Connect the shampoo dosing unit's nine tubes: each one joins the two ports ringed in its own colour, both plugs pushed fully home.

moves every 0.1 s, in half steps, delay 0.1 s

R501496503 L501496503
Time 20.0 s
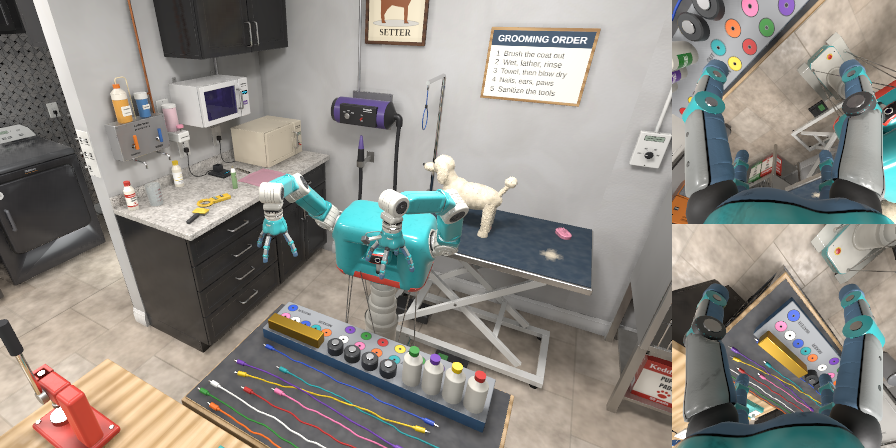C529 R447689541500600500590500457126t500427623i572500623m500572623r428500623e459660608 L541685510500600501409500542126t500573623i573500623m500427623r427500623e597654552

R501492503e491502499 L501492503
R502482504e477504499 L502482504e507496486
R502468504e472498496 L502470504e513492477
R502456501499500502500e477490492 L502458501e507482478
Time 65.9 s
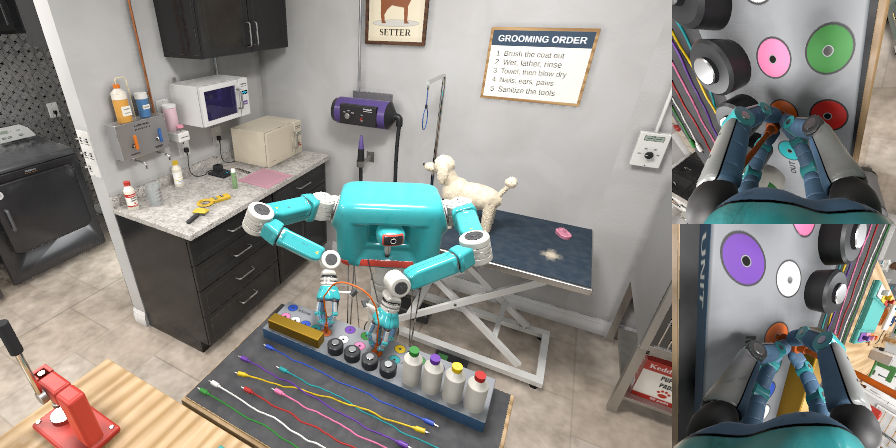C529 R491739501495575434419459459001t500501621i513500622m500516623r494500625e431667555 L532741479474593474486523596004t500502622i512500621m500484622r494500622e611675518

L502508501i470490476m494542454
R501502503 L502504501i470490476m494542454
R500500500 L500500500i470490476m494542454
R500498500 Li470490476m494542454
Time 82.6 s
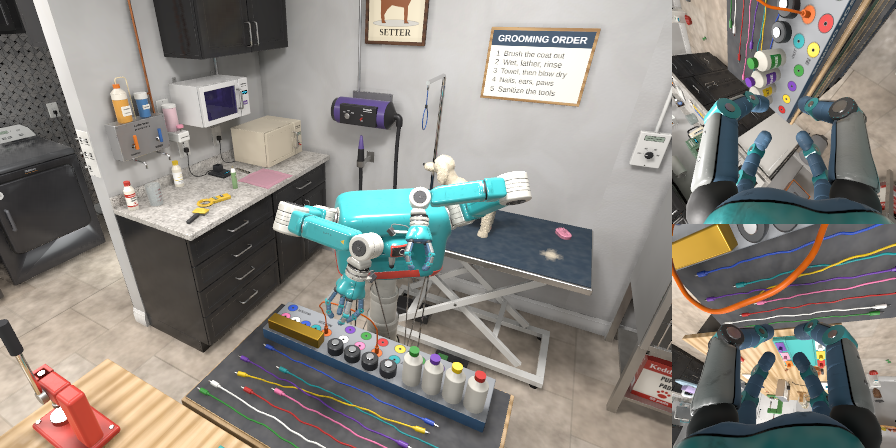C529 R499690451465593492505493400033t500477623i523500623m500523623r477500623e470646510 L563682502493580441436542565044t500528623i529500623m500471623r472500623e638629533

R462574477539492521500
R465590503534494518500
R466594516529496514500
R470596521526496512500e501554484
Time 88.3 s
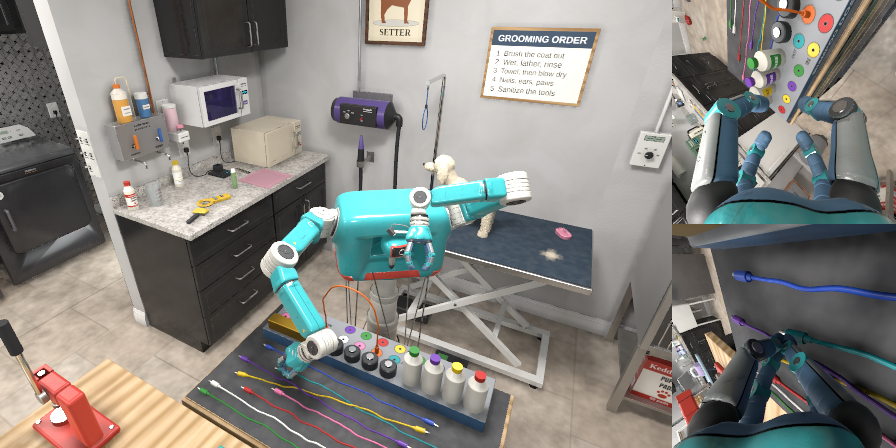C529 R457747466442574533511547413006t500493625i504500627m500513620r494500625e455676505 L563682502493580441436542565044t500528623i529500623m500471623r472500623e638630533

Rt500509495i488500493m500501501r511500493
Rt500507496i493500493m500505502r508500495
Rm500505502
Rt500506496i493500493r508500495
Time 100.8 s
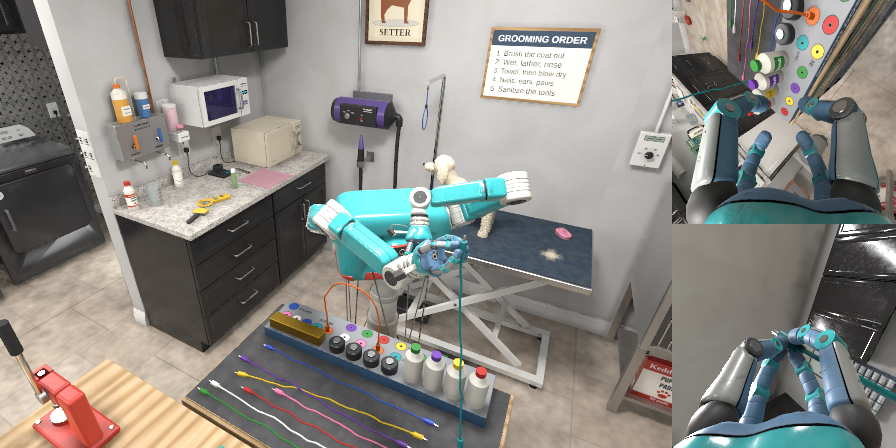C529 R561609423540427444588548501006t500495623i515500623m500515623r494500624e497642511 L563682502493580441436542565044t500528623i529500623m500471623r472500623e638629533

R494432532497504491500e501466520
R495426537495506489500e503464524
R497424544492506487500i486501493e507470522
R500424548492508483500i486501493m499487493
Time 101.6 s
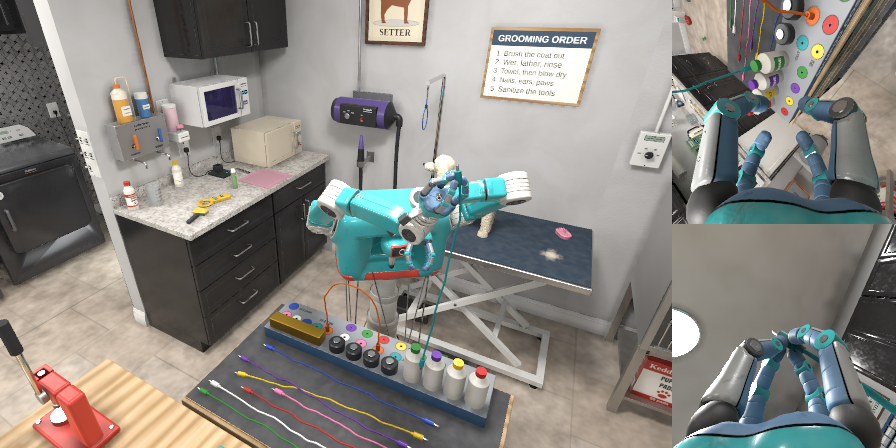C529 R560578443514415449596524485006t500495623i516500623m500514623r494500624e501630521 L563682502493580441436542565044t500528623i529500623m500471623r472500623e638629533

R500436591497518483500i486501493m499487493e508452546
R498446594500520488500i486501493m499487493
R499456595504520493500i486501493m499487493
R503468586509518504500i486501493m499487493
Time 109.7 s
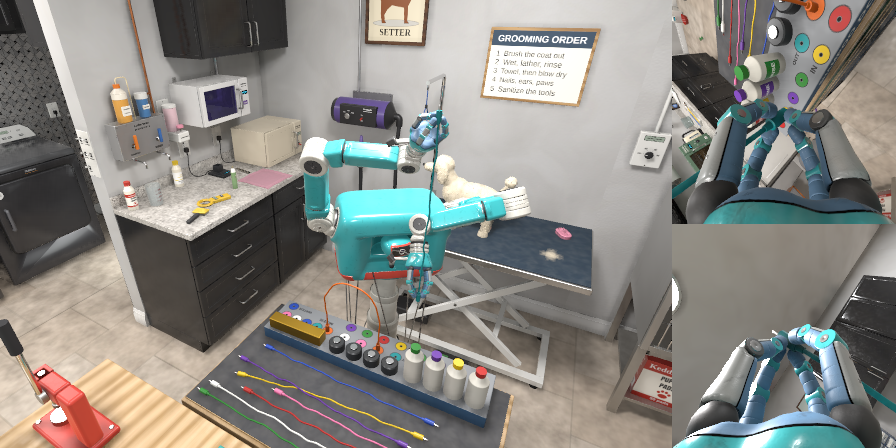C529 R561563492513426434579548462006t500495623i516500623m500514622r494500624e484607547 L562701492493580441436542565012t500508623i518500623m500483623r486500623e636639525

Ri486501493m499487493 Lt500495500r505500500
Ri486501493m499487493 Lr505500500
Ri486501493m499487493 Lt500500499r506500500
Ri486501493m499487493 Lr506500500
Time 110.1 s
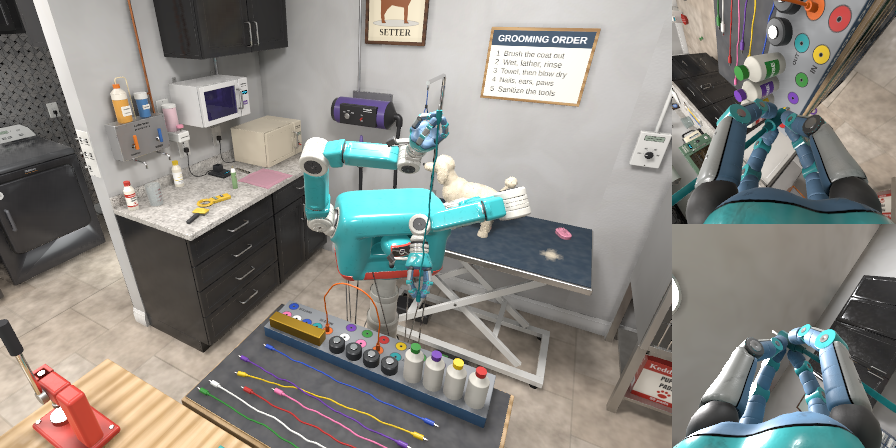C529 R560563492513426434579548462006t500495623i516500623m500514622r494500624e484607547 L562701492493580441436542565009t500505624i518500623m500482624r490500624e636639525

Ri486501493m499487493 Lt500495497i496500498m500505498r506500497
Ri486501493m499487493 Lt500487493i485500493m500515493r515500490
Ri486501493m499487493 Lt500482489i478500488m500522487r522500483
Ri486501493m499487493 Lt500480486i475500484m500526483r527500479
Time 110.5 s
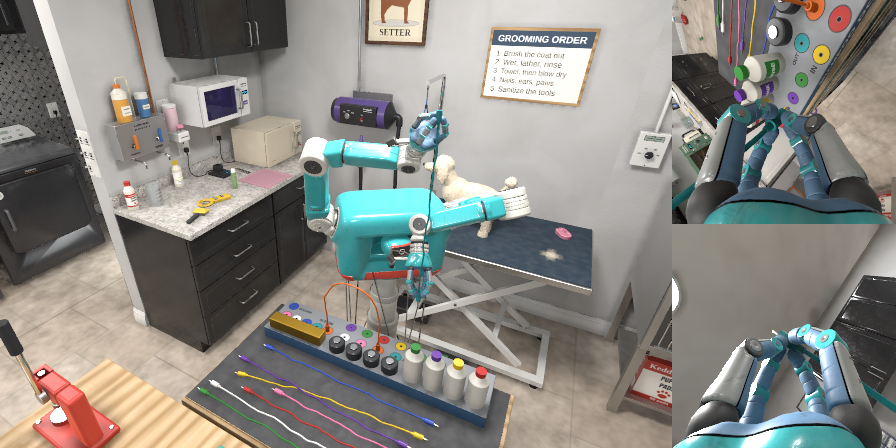C529 R561563492513426434579548462006t500495623i516500623m500514622r494500624e484607547 L562701492493580441436542565007t500504623i516500622m500484623r493500623e636639525

Ri486501493m499487493 Lt500480486i476500485m500527483
Ri486501493m499487493 Lm500527482r526500479
Ri486501493m499487493 Lt500480486i476500485r527500479
Ri486501493m499487493 Lt500480485i476500484m500528481r527500478
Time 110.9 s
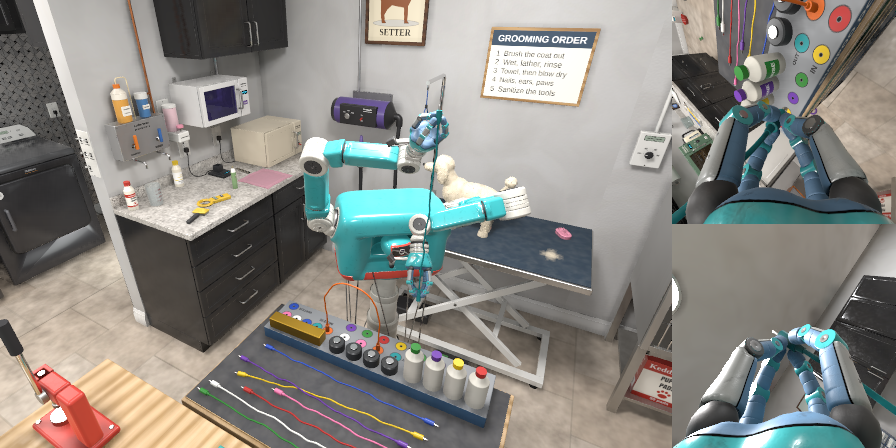C529 R561563492513426434579548462006t500495623i516500623m500514622r494500624e484607547 L562701492493580441436542565005t500503622i514500621m500484622r493500623e636639525

Ri486501493m499487493 Lt500479485i475500484m500529480r528500477 B497500497
Ri486501493m499487493 Lt500479484i475499483m500530479r529500476 B488500485
Ri486501493m499487493 Lt500478484i474499483 B474501467
R496494517i486501493m499487493 Li474499482m499531478r530500475 B463501452
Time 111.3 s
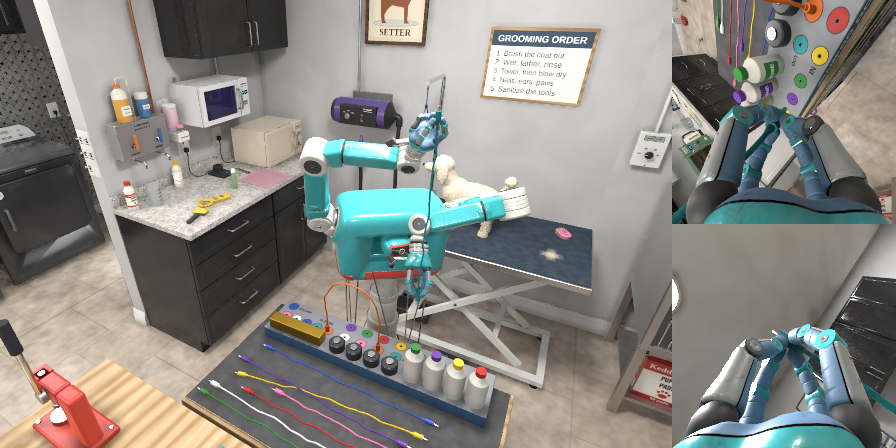C529 R558564493511426433578548460006t500495623i516500623m500514622r494500624e482607556 L560701495491581441438542567004t500502622i514500621m500484622r493500623e633639528

R497492519500502500500i486501493m499487493 L497492512t500478483i473499482m499532477r530500474 B459499447
R499496504i486501493m499487493 Li473499481m499532476r531500473 B462498447
Ri486501493m499487493 Lt500477482i472499480m499533475r531500472 B471497450
R497502491500500500500i486501493m499487493 Li472499480m499533475r532500472 B485497465
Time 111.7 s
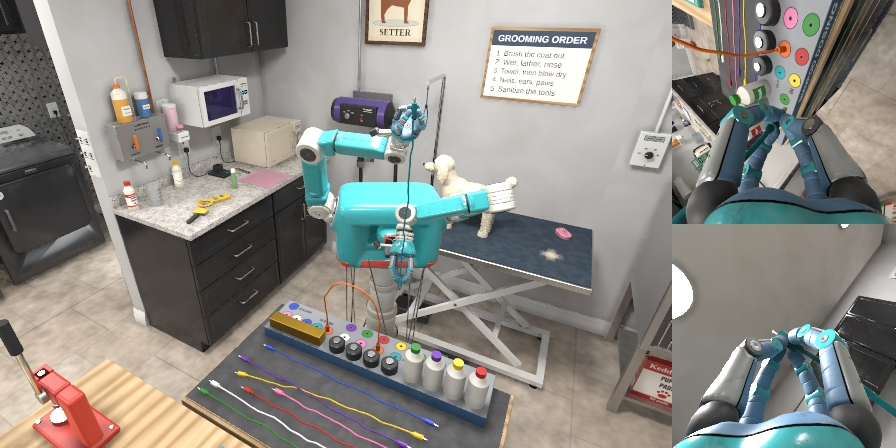C529 R546563513502426432572548450006t500495623i516500623m500514622r494500624e478607580 L548700513485580442447542573004t500502622i514500621m500484622r493500623e624639535

Ri486501493m499487493 Lt500477481i472499479m499534474r532500471
Ri486501493m499487493 Li471499478m499534473r533500470
R504498498i486501493m499487493 L504498498t500476481i471499479m499534473
R502494508i486501493m499487493 L501496506i471498479m499535473
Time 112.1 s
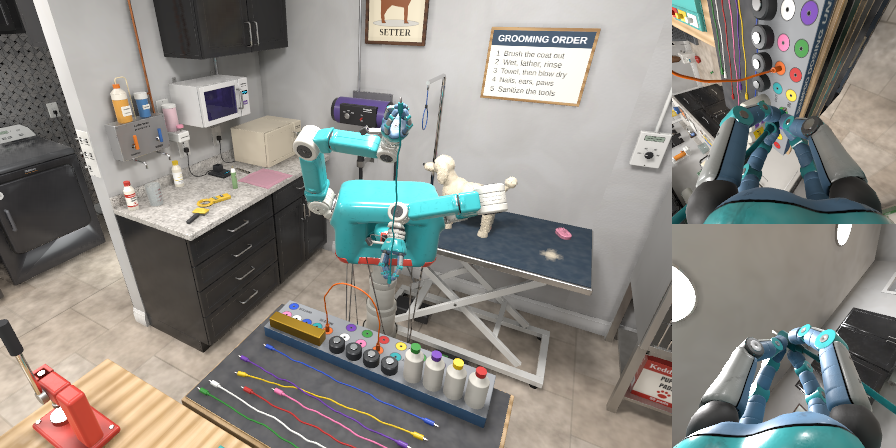C529 R541564514499427432570548447006t500495623i516500623m500514622r494500624e477607584 L543701514482580443450542576004t500501622i514500621m500484622r493500623e622639533

Ri486501493m499487493 Li471498479m498535473
Ri486501493m499487493 Li471498479m498535473
Ri486501493 Li471498479m498535473
Ri486501493 Li471498479m498535473
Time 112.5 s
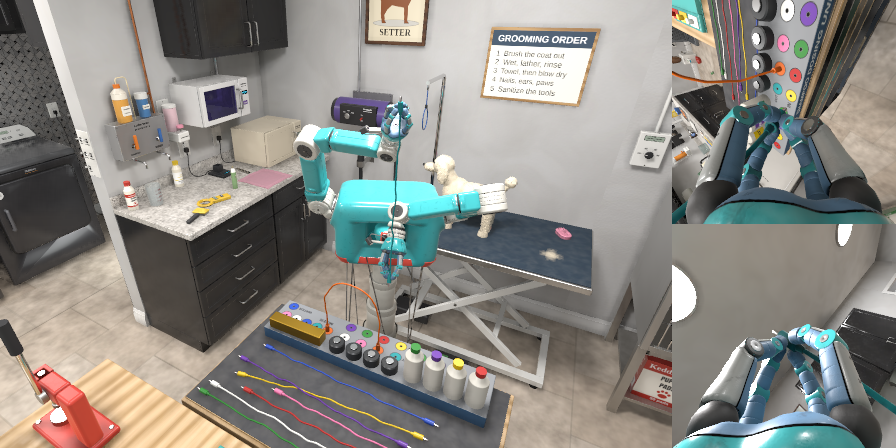C529 R541563515499426432570548447006t500495623i516500623m500514622r494500624e477607584 L543701515482580443450542576004t500501622i514500621m500484622r493500623e622639533

Li471498479m498535473
Li471498479m498535473 B500500500
Li471498479m498535473
Rt500511494i484501493m499486493r519500488 Li471497479m498535473
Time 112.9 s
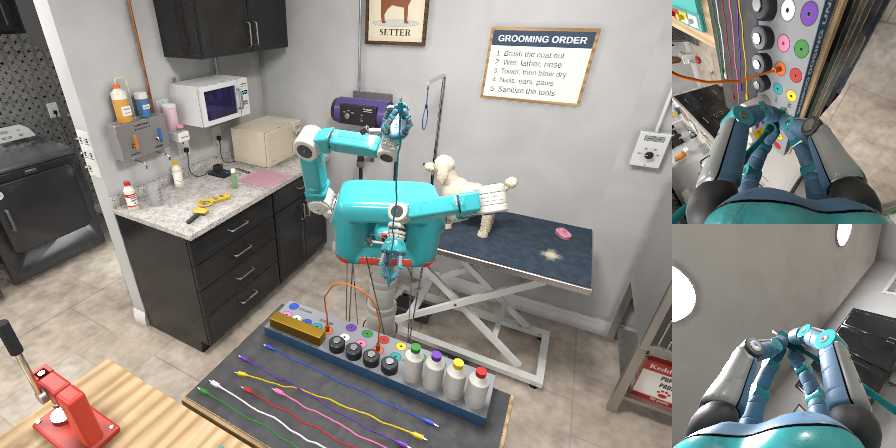C529 R541563515499426432570548447006t500495623i516500623m500514622r494500624e477607583 L543701515482580443450542576004t500501622i514500621m500484622r493500623e622639533

R493508503506496499500t500516489i477501486m500478486r527500480e483506493 L501500498i471497479m498535473
R484520506512490496500t500518487i474500483m500475483r529500477e462512485 L503502495501502498500i471497479m498535472
R469536504519484493500t500518487 L504506491503504499500i471497479m497535472
R458550501525480490500t500517488 L502506489503504499500i471497479m497535472
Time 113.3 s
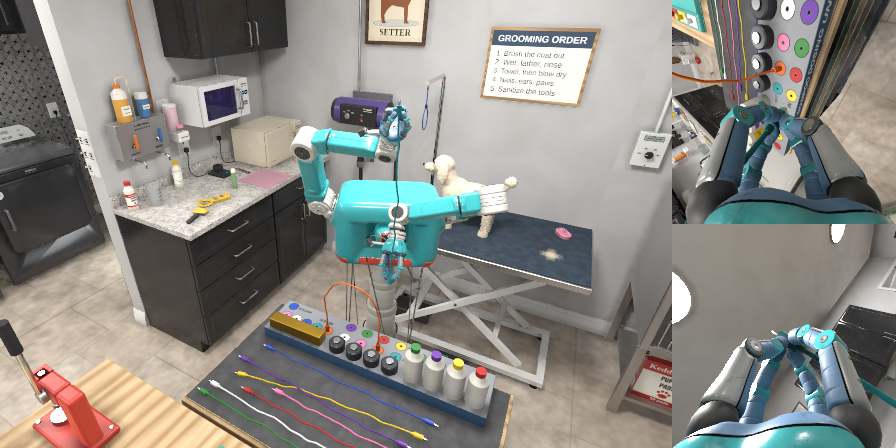C529 R539567515501431428574550454003t500497622i515500623m500514622r494500624e470609582 L544702514482581444451542577004t500501622i514500621m500484622r493500623e623640532

R455560504532478485500 L504506491501504498500i471497479m497535472
R452564507536480481500 L503504492501504498500i471497479m497535472
R451568506539482478500t500518487i473500482m500474482r531500475 L506508487503504499500i471497479m497535472
R450568503538484475500t500520485i470500479m500471479r534500471 L508512481504506498500i471497479m497535472
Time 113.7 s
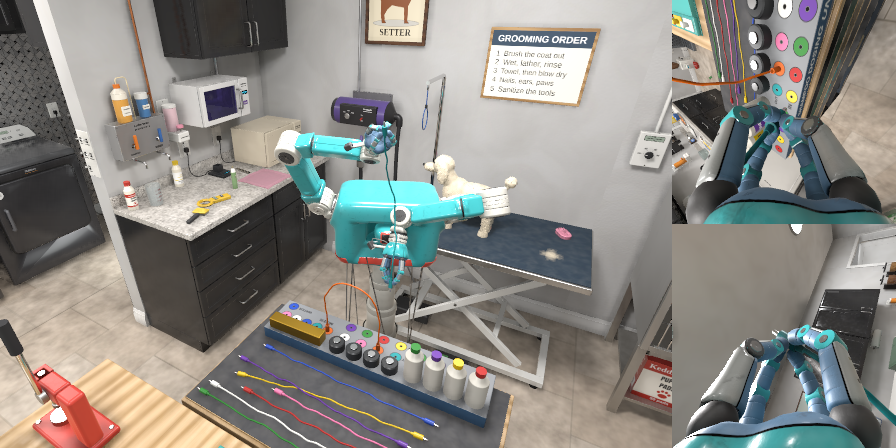C529 R529582515507450413585548479003t500497622i515500623m500514622r494500624e455613583 L544703511481582446454541579004t500501622i514500621m500484622r493500623e625642531

R451568501538490472500t500522483i468500476m500468476r536500467e449518516 L507514478504506498500i471496479m497535472
R453566502539494470500 L507514478504506498500i471496479m497535472
R456564505535498468500 L509514479504508498500i471496480m497535472
R456564505532500466500 L507514478504508498500i471496480m496535472
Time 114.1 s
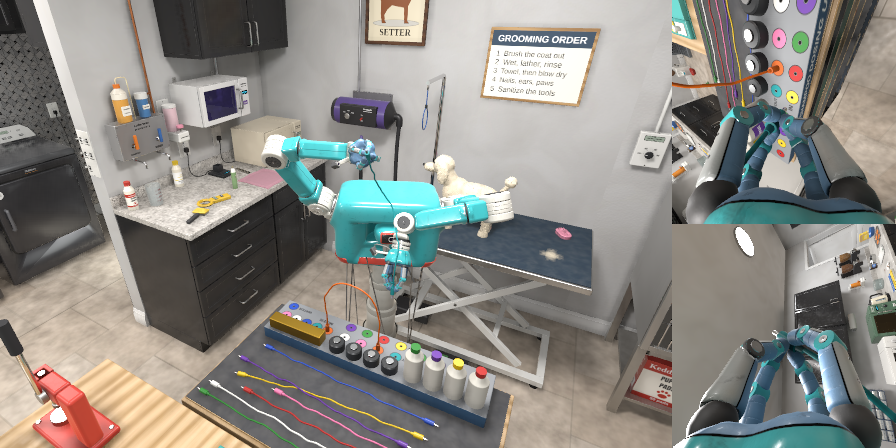C529 R518598515505475403595531498003t500498621i514500622m500514622r494500624e445618586 L546707506479584450458539582004t500501622i514500621m500484622r493500623e628646530

R456564502531504463500t500516489i476501484m499475483r529500477 L508516477504508498500i471496480m496535472
R456564502530508462500i476501484 L508516477505508496500i472496479m496535472
R460562502526512460500i476501484m499475483e481512504 L509518475505508496500i472496479m496535472
R460562502523514458500i475501484m499475483e483512503 L509518475506508499500i472496479m496535472
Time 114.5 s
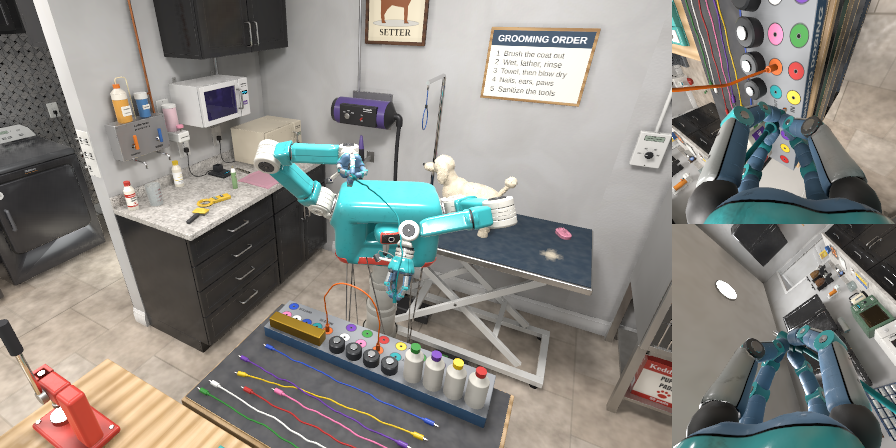C529 R508613515498498400600503498003t500498621i514500622m500514622r494500624e439621587 L547711501478586454465537586004t500501622i513500621m500484622r493500623e630649528

R460562502520514458500i475501484m499475483e481514500 L509518475506508499500i472495479m496535472
R461560501518516459500i476501484m499475483e483516496 L508516474505508496500i472495479m496535472
R463560502516518458500i476501484m499475483 L508516474505508496500i472495480m496535472
R465560503514520457500i476501484m499475483 L507518476504508498500i472495480m496535472
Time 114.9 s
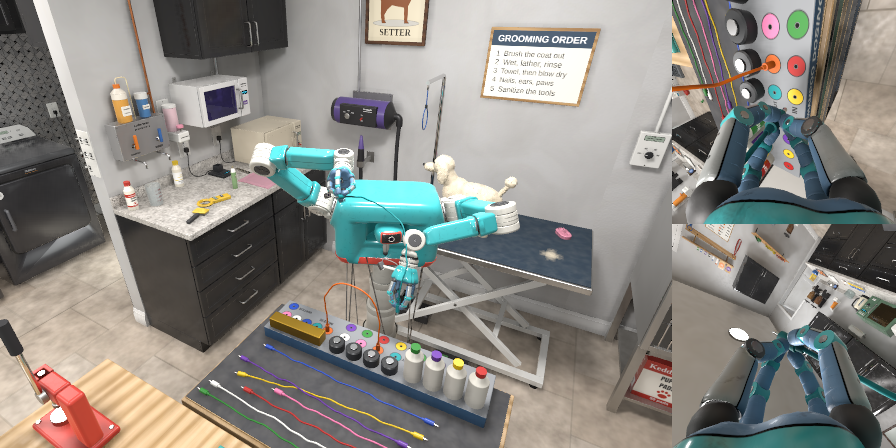C529 R499628515488514402595472485003t500498621i514500623m500514622r494500624e435625586 L549716495477588459471534589004t500501622i513500621m500484622r493500623e632654527

R466560501511520457500i475501484m499475483 L508516474504508498500i472495480m496535472
R467560502509520458500i476501484m499475483 L507518476504508498500i472495480m496535472
R467558502510522456500i476501484m499475483 L507516476504508498500i472495480m496535472
R470556502508522455500i476501485m499475483 L507516476504508498500i472495480m496535472
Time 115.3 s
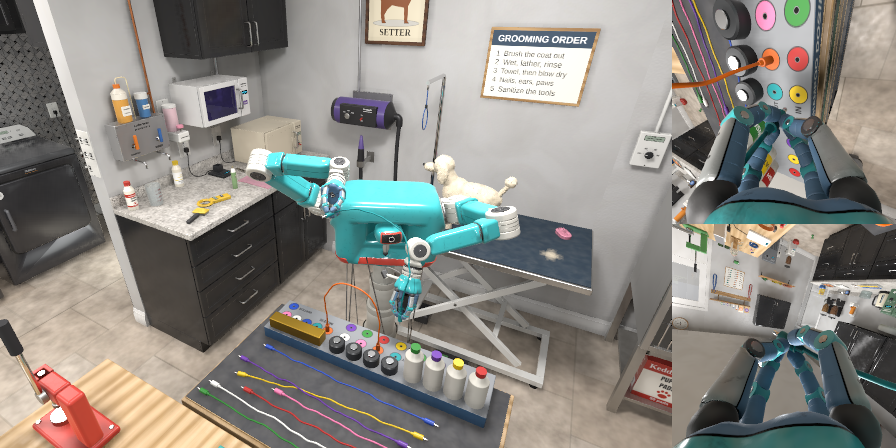C529 R491642515480528406577445468003t500498621i514500623m500514622r494500624e431630584 L551721489476590463477531592004t500501622i513500621m500484622r493500623e632658525

R472556503506522458500i476501485m499475483e484518499 L503514478504506498500i472495480m495535472
R472556503504522457500i476501485m499475483e484518502 L498514482504504498500i472495480m495535472
R474556502504522457500i476501485m499475483e484520499 L497512483i472495480m495535471
R477556502504522457500i476501485m499475483 L495512482501502498500i473495480m495535471
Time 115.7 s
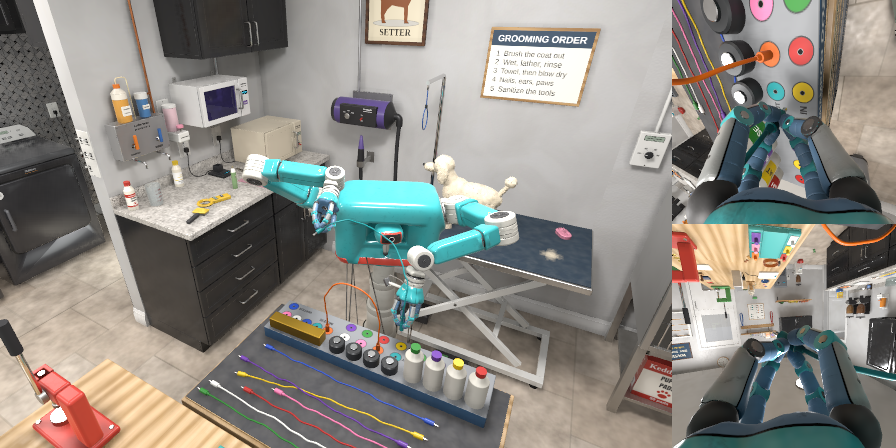C529 R485656515476539411548425454003t500498621i514500623m500514622r494500624e428634584 L551725484476591467481529594004t500501622i513500621m500484622r493500623e631661524

R478556500504524457500i476501485m499475483 L495514482503504499500i473494481m495535472
R481556500503524456500i476502485m499475483 L495514482503504499500i473494481m495535472
R484556499503524456500i476502485m499475483 L494510487i473494480m495535471
R486556500503524456500i476502485m498474483 L493506488500502500500i473494481m495535471
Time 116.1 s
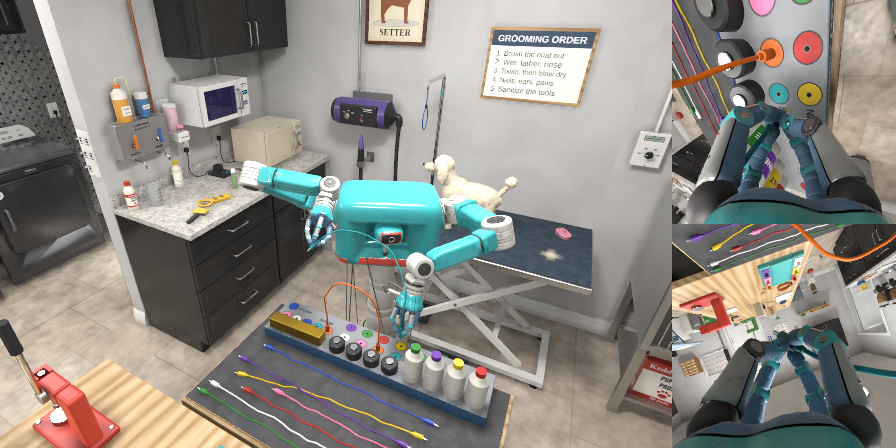C529 R480669515475549416513416447003t500498621i514500623m500514622r494500624e425640582 L550728480476592469484527595004t500501622i513500621m500484622r493500623e628664523

R491556499501524458500i476502485m498474483 L492506490i473494481m495535471
R497558498503524459500i476502485m498474483 L492506490i473494481m495535471
R503564495504524457500i476502485m498474483e497522483 L494506491500502500500i473494481m495535471
R507570493503524456500i476502485m498474483e497524479 L494506491501502498500i473494481m495535471
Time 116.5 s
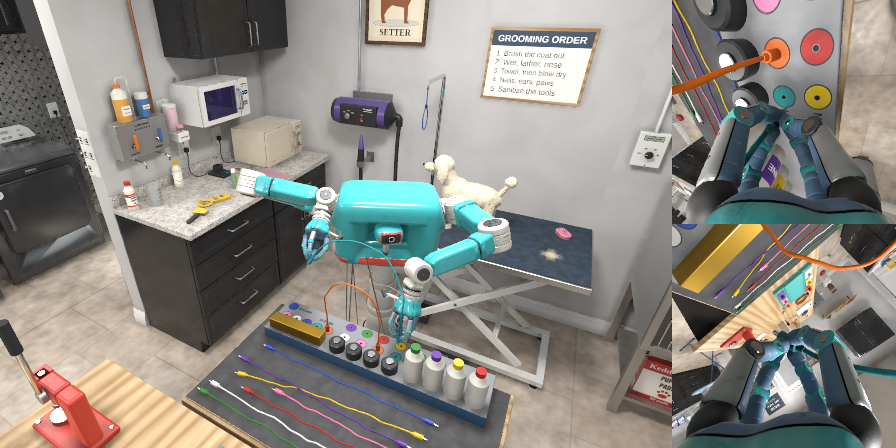C529 R478683514477558422476419446003t500498621i514500623m500514622r494500624e423645580 L548730477476592470485527595004t500501622i513500621m500484622r493500623e626667522

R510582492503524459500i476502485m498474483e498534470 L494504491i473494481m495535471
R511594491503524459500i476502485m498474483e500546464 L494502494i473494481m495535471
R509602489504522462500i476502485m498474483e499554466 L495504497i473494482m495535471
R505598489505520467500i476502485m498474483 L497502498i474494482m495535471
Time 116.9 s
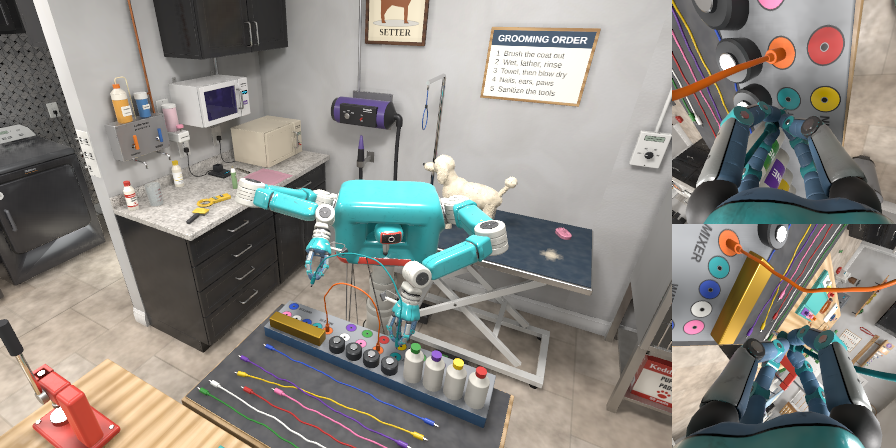C529 R481703512483566427443433453003t500498621i514500623m500514622r494500624e422655572 L547732475476593470485527595004t500501622i513500621m500484622r493500623e623668522

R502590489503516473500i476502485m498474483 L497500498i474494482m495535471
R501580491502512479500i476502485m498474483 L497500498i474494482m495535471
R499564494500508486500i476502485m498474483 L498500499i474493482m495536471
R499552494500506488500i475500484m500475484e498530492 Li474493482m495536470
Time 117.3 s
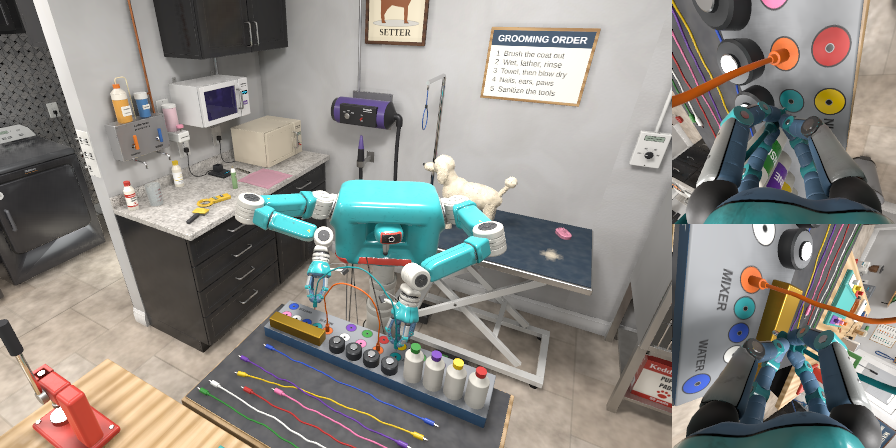C529 R481723509488571430426446459000t500498621i509500620m500508620r494500624e421667568 L546733474476592470486527595003t500501622i514500622m500484622r493500623e622669522

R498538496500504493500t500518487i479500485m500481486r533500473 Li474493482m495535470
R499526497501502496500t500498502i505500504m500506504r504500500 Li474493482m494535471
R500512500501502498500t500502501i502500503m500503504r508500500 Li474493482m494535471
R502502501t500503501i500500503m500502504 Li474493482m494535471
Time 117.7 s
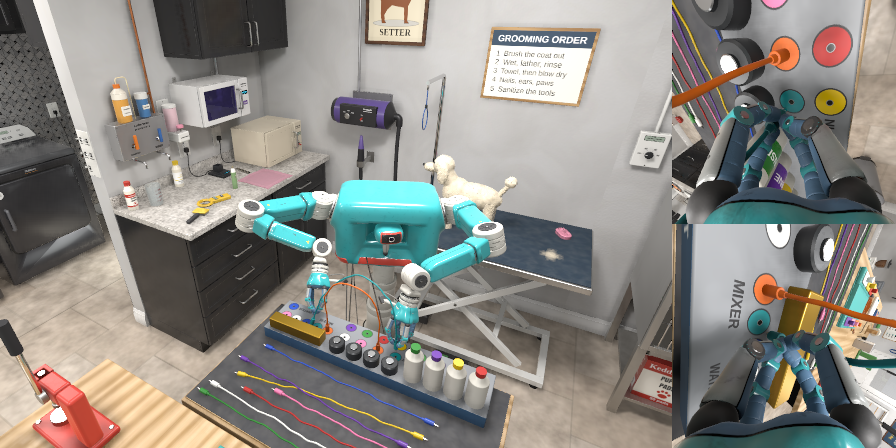C529 R481732508489571431423450461000t500496623i510500622m500508621r493500626e421670567 L546733474476592470485527595003t500501622i514500622m500484622r493500623e622669522

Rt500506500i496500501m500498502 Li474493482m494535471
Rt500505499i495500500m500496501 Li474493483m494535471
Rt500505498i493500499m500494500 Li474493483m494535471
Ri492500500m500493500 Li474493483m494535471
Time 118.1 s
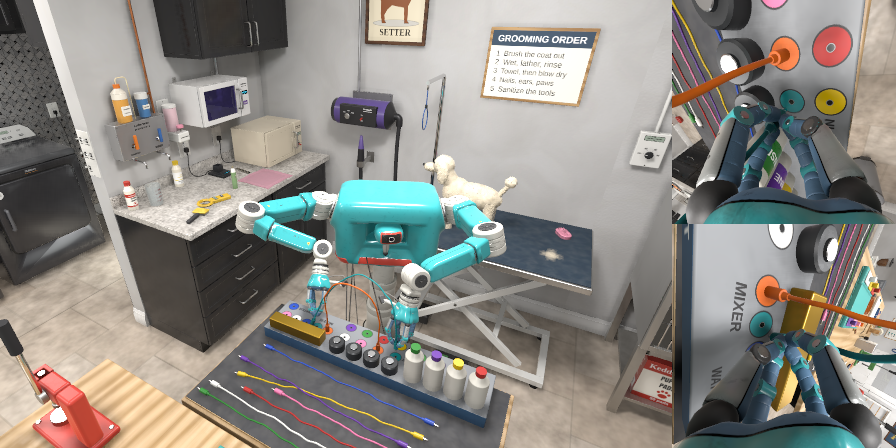C529 R481732508489571431423450461000t500496626i510500625m500508624r492500628e422670566 L546733474476592470485527595003t500501622i514500622m500484622r493500623e622669522

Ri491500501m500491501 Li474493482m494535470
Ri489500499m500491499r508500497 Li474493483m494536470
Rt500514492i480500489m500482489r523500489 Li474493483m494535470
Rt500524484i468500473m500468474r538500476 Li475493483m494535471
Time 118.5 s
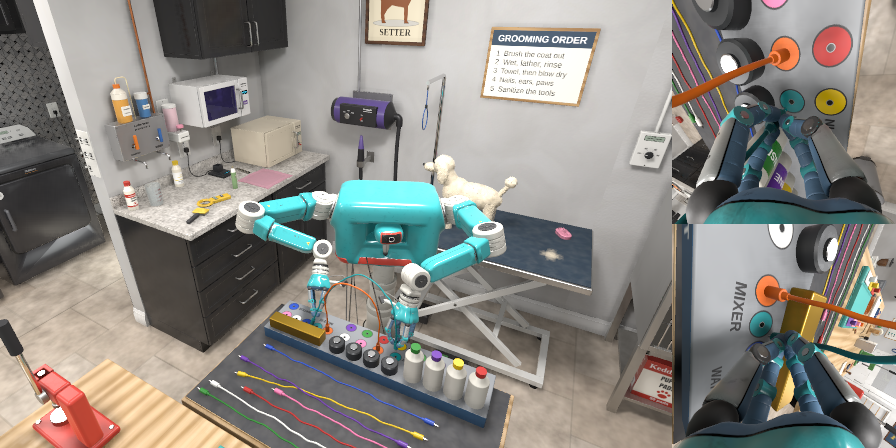C529 R481732508489571431423450461000t500496626i508500628m500506628r492500629e422670566 L546733474476592470485527595003t500501622i514500622m500485622r493500623e622669522

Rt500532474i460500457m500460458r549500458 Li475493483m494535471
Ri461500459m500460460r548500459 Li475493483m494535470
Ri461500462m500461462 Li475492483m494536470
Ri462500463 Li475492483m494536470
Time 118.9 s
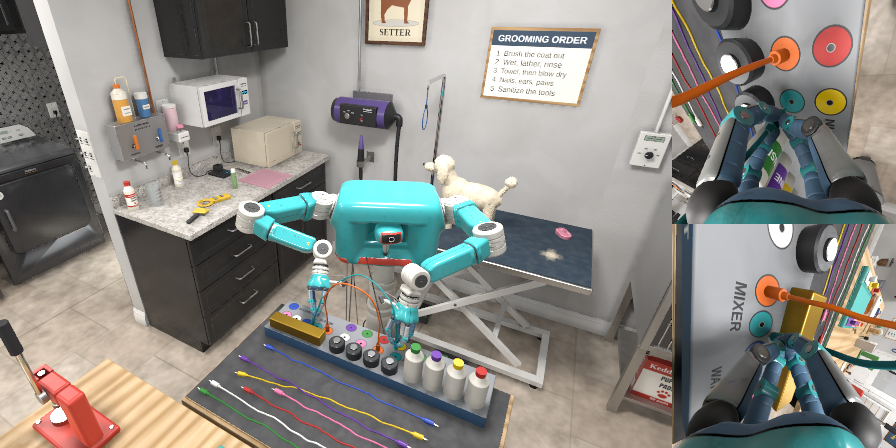C529 R481732508489571431423450461000t500498625i506500625m500505626r494500628e422670567 L546733474476592470485527595003t500501622i514500622m500485622r493500623e622669522

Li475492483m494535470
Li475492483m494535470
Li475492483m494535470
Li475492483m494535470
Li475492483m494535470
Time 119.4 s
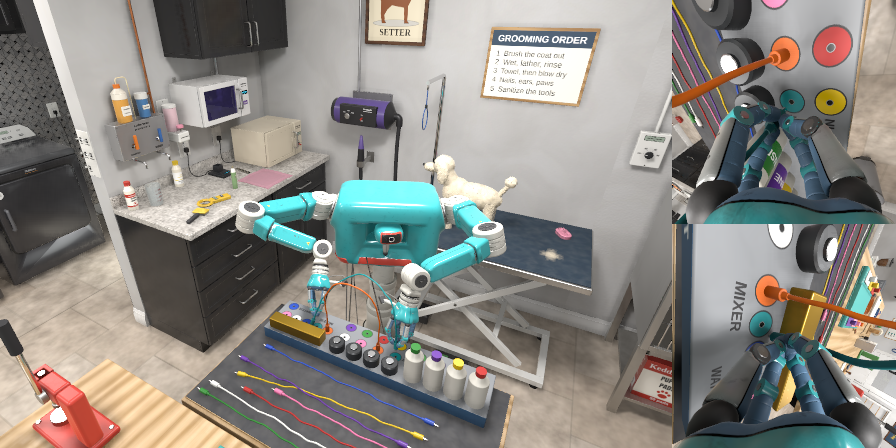C529 R481732508489571431423450461000t500498625i507500625m500505626r494500628e422670567 L546733474476592470485527595003t500501622i514500622m500485622r493500623e622669522

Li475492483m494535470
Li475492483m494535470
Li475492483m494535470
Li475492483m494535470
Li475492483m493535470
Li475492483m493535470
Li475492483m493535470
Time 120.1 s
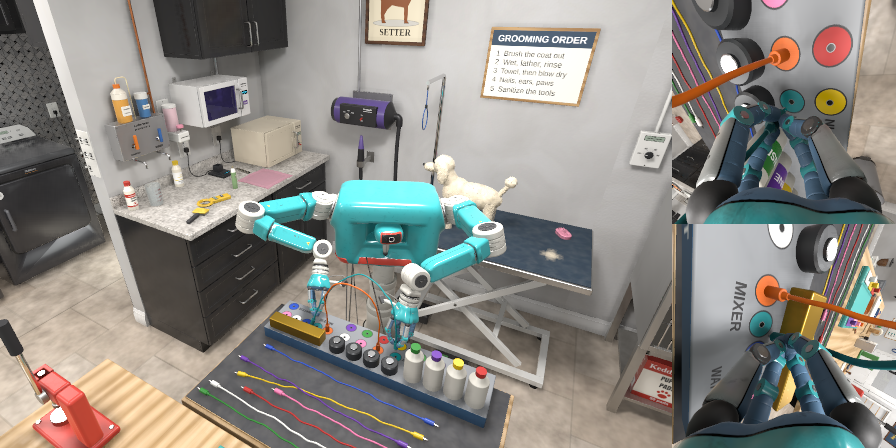C529 R481732508489571431423450461000t500498625i507500625m500505626r494500628e422670567 L546733474476592470485527595003t500501622i514500622m500485622r493500623e622669522

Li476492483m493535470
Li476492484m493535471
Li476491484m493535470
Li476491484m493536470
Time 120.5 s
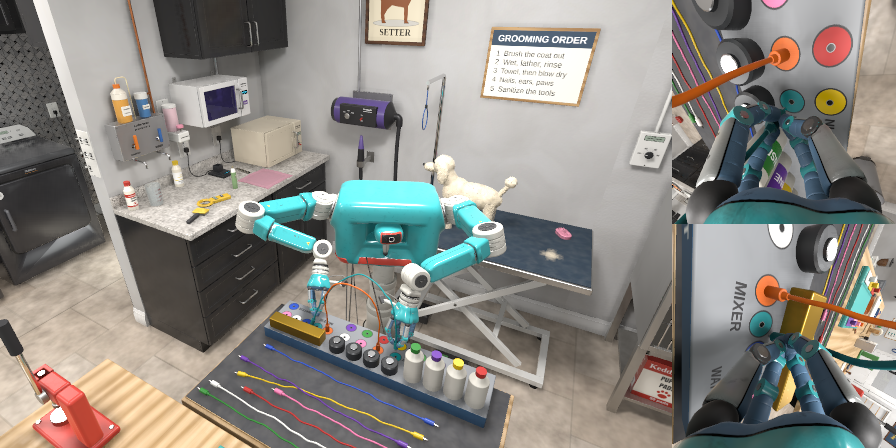C529 R481732508489571431423450461000t500498625i507500625m500505626r494500628e422670567 L546733474476592470485527595003t500501622i514500622m500485622r493500623e622669522

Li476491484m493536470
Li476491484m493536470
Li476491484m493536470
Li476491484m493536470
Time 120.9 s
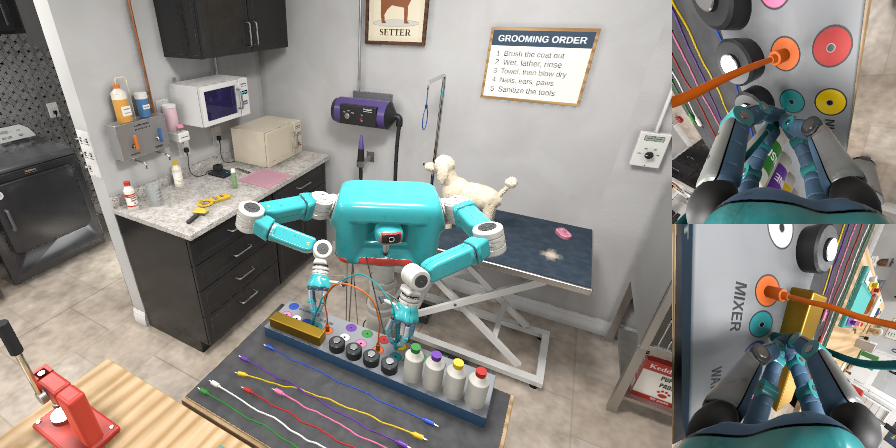C529 R481732508489571431423450461000t500498625i507500625m500505626r494500628e422670567 L546733474476592470485527595003t500501622i514500622m500485622r493500623e622669522

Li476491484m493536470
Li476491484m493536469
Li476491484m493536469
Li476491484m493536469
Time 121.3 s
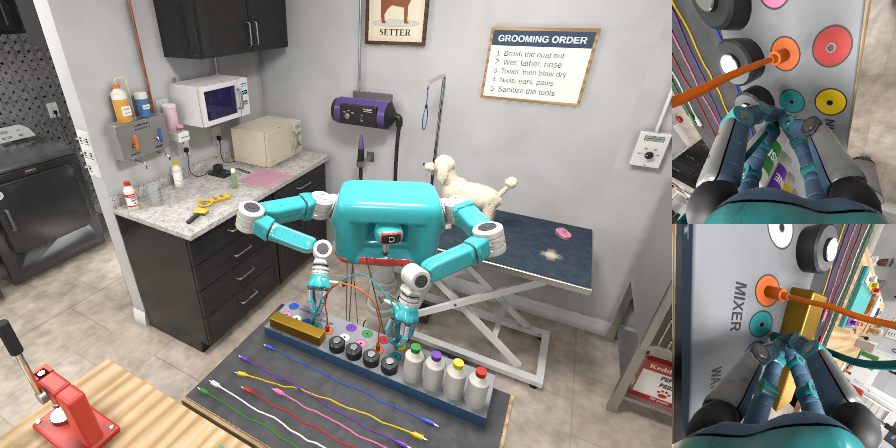C529 R481732508489571431423450461000t500498625i507500625m500505626r494500628e422670567 L546733474476592470485527595003t500501622i514500622m500485622r493500623e622669522

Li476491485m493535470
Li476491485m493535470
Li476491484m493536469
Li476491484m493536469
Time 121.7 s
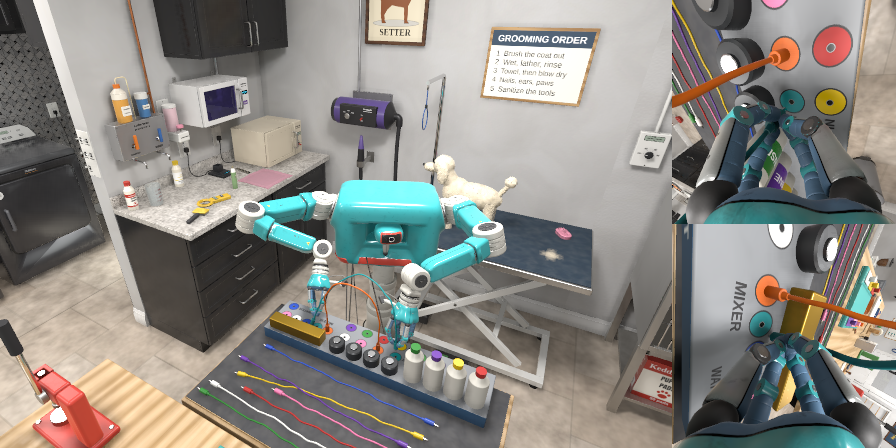C529 R481732508489571431423450461000t500498625i507500625m500505626r494500628e422670567 L546733474476592470485527595003t500501622i514500622m500485622r493500623e622669522

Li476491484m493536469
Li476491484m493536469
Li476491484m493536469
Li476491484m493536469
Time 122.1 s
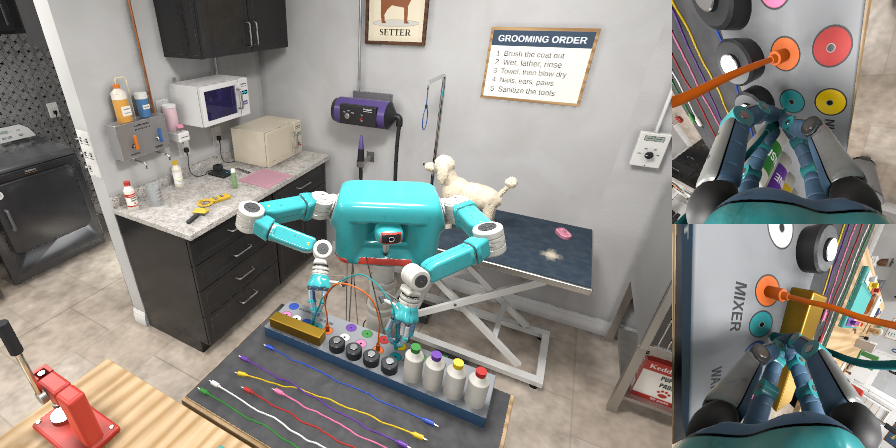C529 R481732508489571431423450461000t500498625i507500625m500505626r494500628e422670567 L546733474476592470485527595003t500501622i514500622m500485622r493500623e622669522

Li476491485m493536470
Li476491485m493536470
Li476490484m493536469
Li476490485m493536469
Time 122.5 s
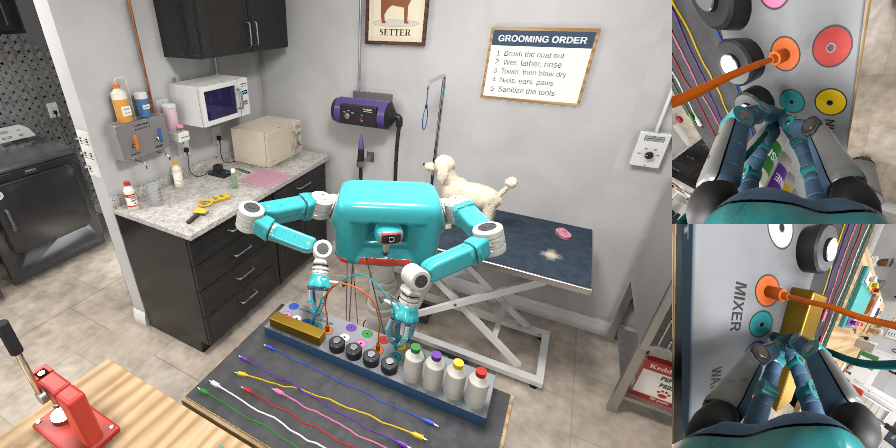C529 R481732508489571431423450461000t500498625i507500625m500505626r494500628e422670567 L546733474476592470485527595003t500501622i514500622m500485622r493500623e622669522

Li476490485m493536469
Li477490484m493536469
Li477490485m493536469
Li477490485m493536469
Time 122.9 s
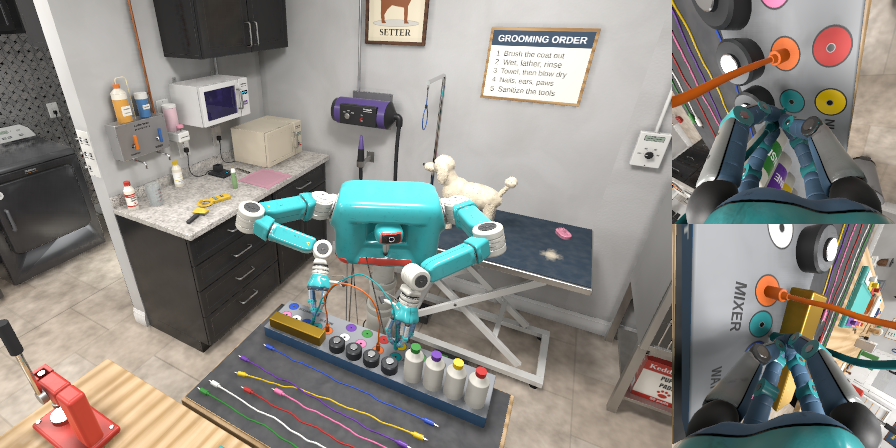C529 R481732508489571431423450461000t500498625i507500625m500505626r494500628e422670566 L546733474476592470485527595003t500501622i514500622m500485622r493500623e622669522

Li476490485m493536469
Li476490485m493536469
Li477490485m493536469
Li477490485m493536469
